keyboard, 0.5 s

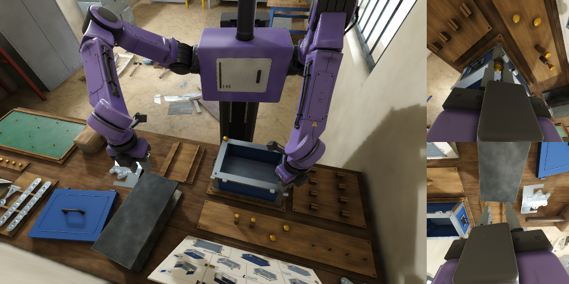R -245 522 321, 0 100 0, -99 0 10, 33. L 211 623 303, 0 100 0, -88 0 -47, 18. Base. Camera 765, -3 78 62, 100 4 0

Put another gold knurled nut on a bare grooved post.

L> d1 f4 w1 e24 x18
